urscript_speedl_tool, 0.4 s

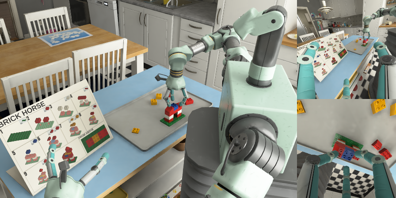R 136 744 1147, 0 100 0, 78 0 63, 48, tips 0 -32 147, 28 16 147, -28 16 147. L -185 559 542, 7 14 99, 92 -38 -2, 142, tips 0 82 147, 71 -41 147, -71 -41 147. Base. Camera 1676, 1 54 84, 100 -1 0

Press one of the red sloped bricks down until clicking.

speedl(in_tool([0.000, 0.006, 0.023, 0.00, 0.00, 0.00]), a=5) # right
rq_move(169) # right
set_thumb([0.000, 0.000, 0.000]) # right
set_index([0.000, 0.000, 0.000]) # right
set_middle([0.000, 0.000, 0.000]) # right
speedl(in_tool([0.000, 0.000, 0.000, 0.00, 0.00, 0.00]), a=5) # left
rq_move(0) # left
set_thumb([0.000, 0.000, 0.000]) # left
set_index([0.000, 0.000, 0.000]) # left
set_middle([0.000, 0.000, 0.000]) # left
set_base([0.000, 0.000, 0.000])
